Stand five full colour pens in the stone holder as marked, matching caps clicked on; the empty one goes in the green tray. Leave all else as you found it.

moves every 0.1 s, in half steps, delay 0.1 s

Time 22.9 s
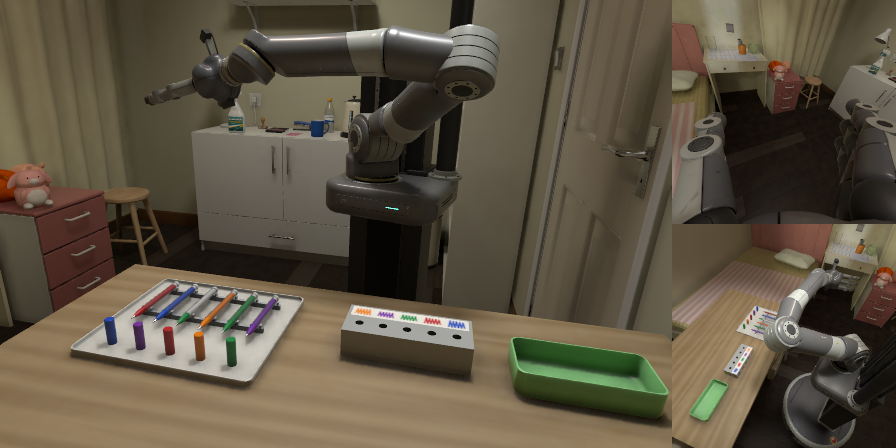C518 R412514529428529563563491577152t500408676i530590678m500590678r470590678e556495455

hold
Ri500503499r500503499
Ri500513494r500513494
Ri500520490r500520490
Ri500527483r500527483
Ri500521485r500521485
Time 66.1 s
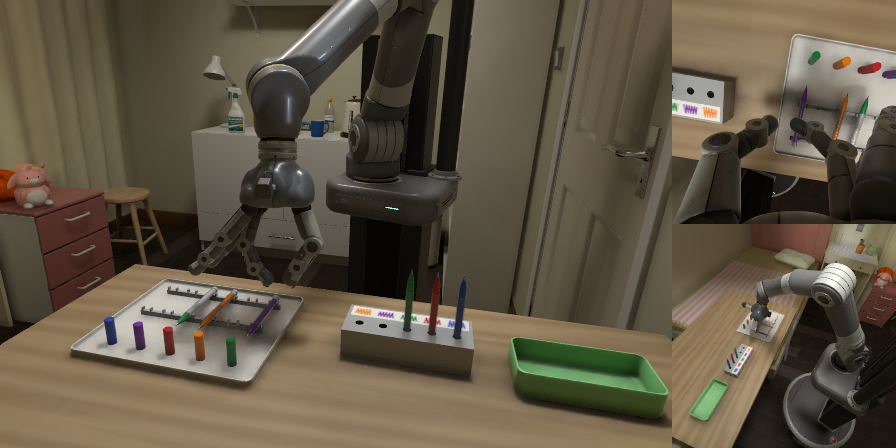C518 R479575412501598483401503512015t500480675i530623659m500518678r470622659e537455486

R474518502532512509500r500503497
R470530500529512508500
R476542501520508507500r500505496
R486546501512504503500
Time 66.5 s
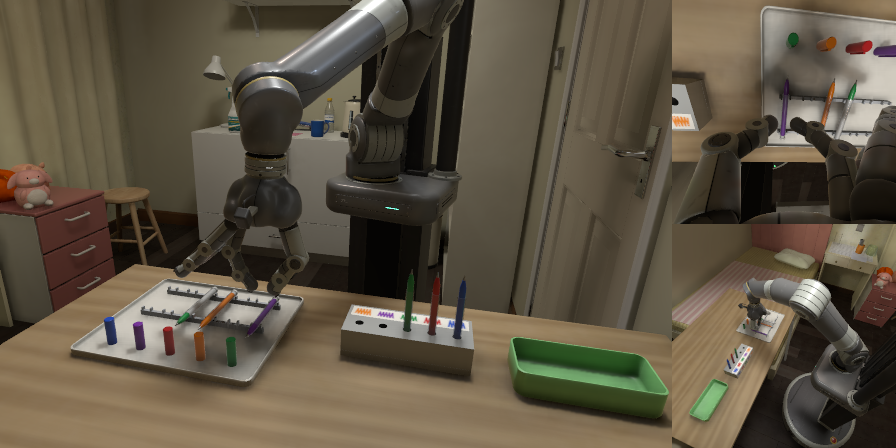C518 R472582412494600506403492521015t500480676i530623659m500518678r470622660e541469469

R496534501507504502500r500503497
R500520500504502502500
R503510500
hold
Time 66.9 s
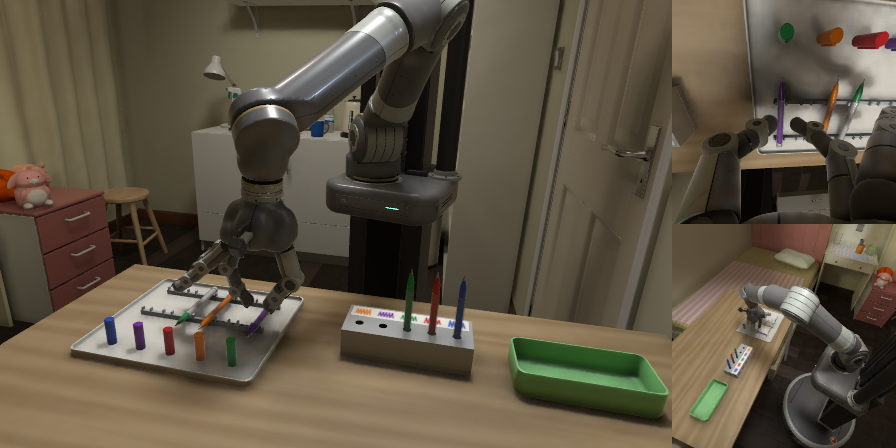C518 R471587413493599510403490522015t500480676i530623659m500518678r470625657e541474465

R500502500
hold
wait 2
R500510500
R500522500
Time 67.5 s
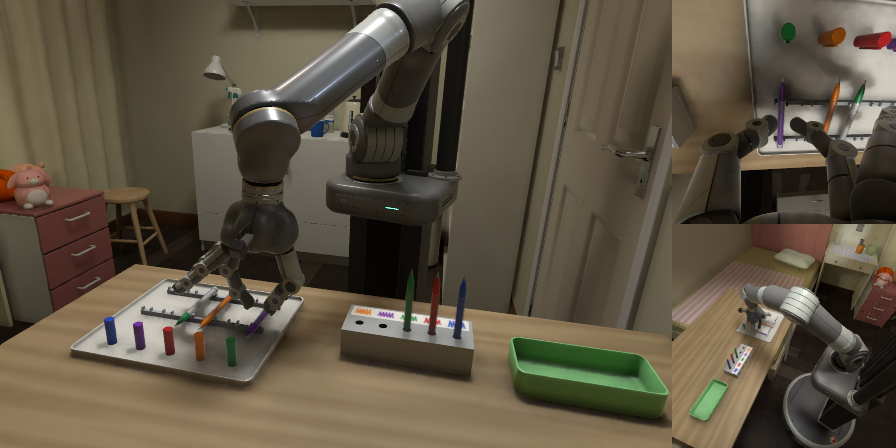C518 R471587412493599510403490522015t500480676i530623659m500518678r470625657e541474465

R500526500
R500524500
R501516502
R500510500
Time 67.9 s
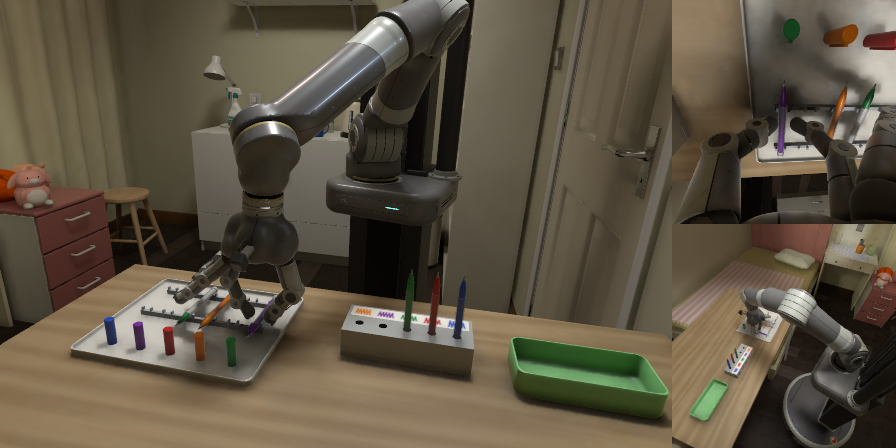C518 R472593413493599510403491522015t500480676i530623659m500518678r470625657e541476463

hold
hold
hold
Rt500503500i500502498m500497500
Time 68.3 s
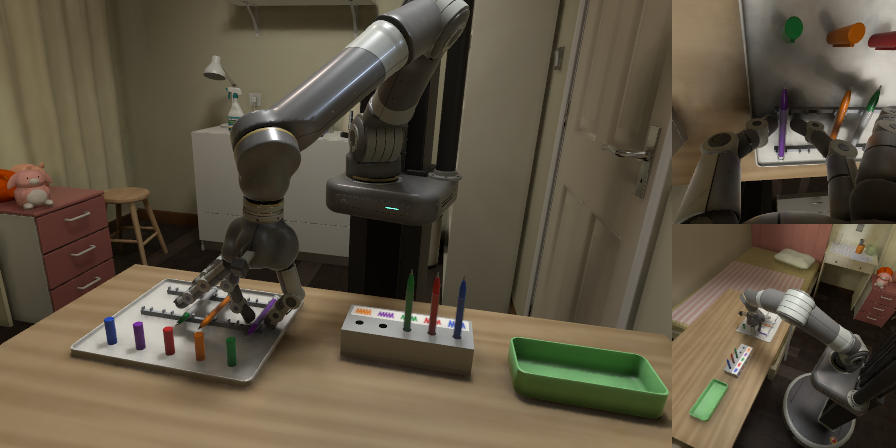C518 R472594412493599510403490522015t500480675i530623659m500518678r470625657e541477463

Rt500504500m500496500
Rm500496500
Rt500504500i500502498m500496500
Rt500499500m500499500
Rt500504498i500501499m500493497r500497502
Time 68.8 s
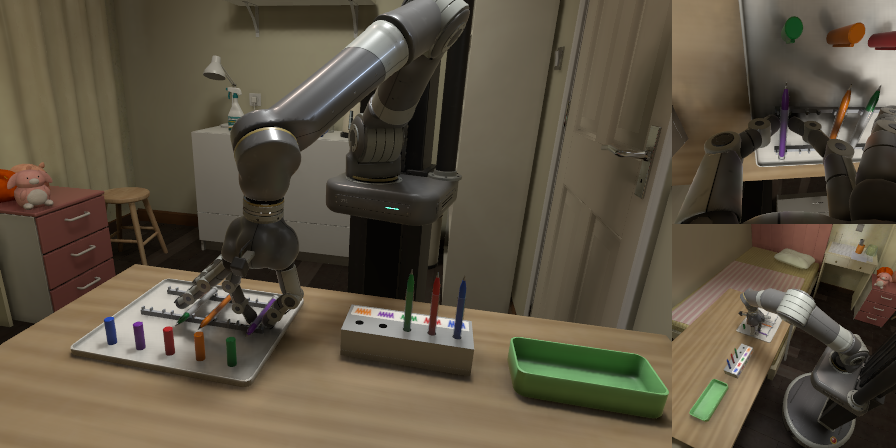C518 R472594412493599510403490522009t500483676i530622659m500515678r470625657e541477463

Rt500508496i500498502m500487494r500493506
R500502500t500511496i500494505m500484493r500493506
Ri500492507r500492506
Ri500492506r500492506
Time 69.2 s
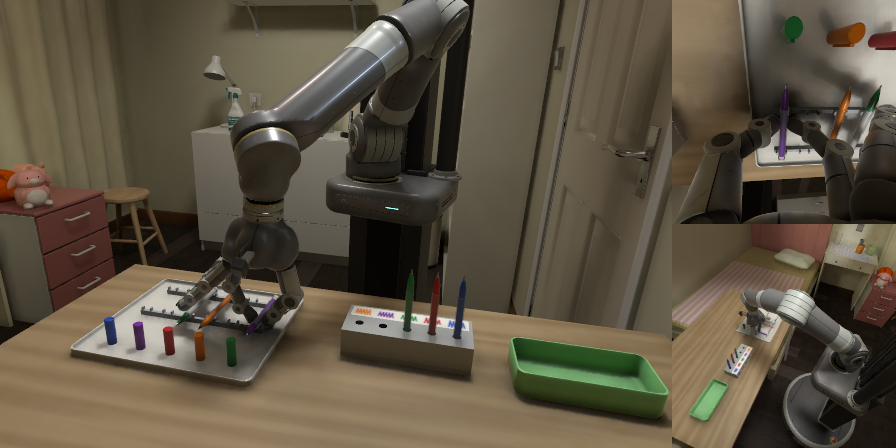C518 R472594412493599510403490522006t500484675i530616665m500514677r470617663e541477463

Ri500493505r500492506
Ri500494504r500492505
Ri500495503r500492505
Ri500496503r500492505
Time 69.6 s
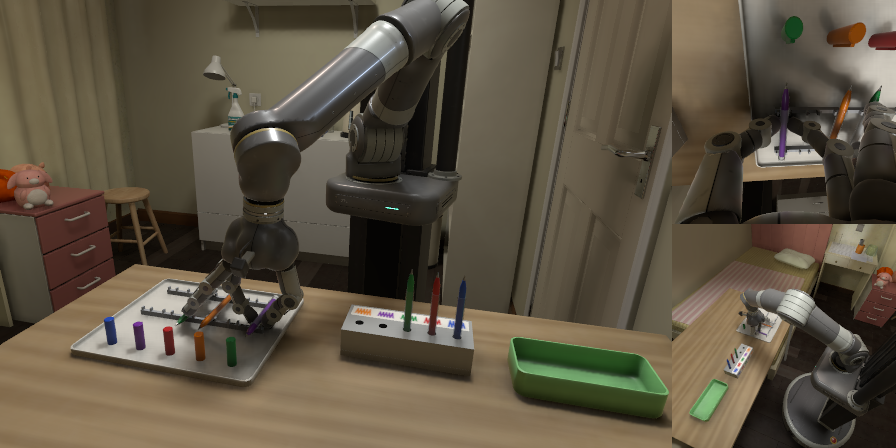C518 R472594412493599510403490522006t500484675i530608670m500514677r470607670e541477463

Ri500496502r500492505
Rr500492504
Ri500499500
R500498500i500497501r500496502
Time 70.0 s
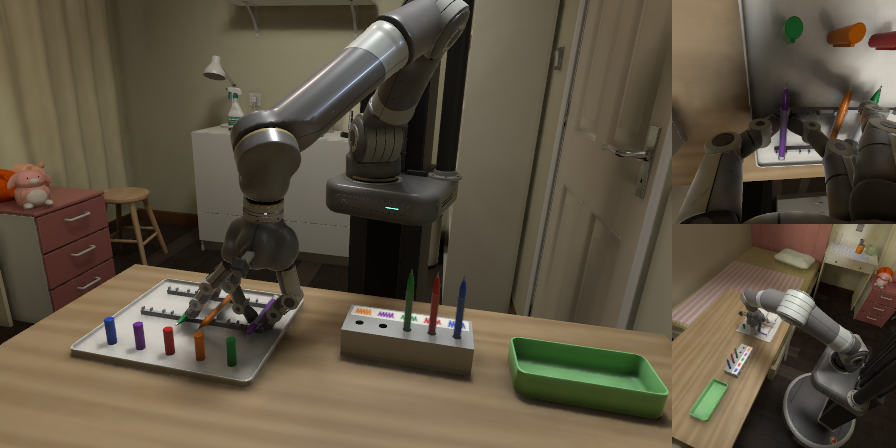C518 R472594412493599510403490522006t500484675i530604672m500514677r470598675e541477463

R498488501i500495502r500497501
R500476503496498498500e502486513
R501456502492496496500t500510496i500495502
R502438499488496494500i500495502
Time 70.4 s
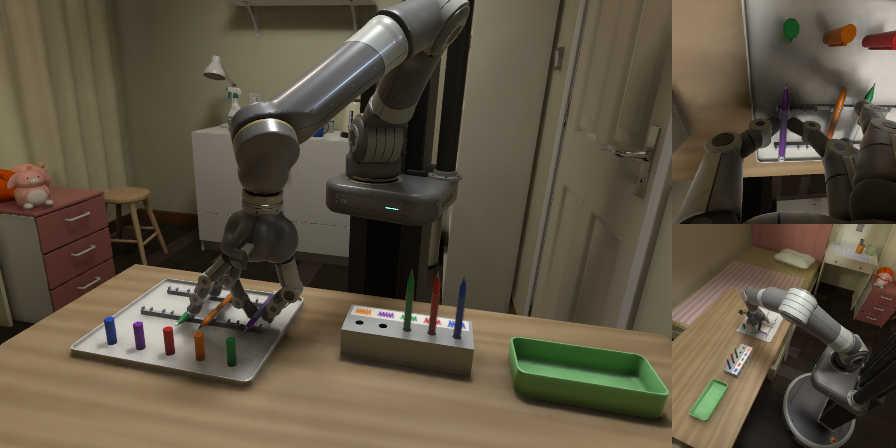C518 R472588413494600507403492521006t500484675i530598675m500514677r470594676e541473466

R506420495482494493500
R513414490478492491500
R518434487474492489500
R515460486473492488500
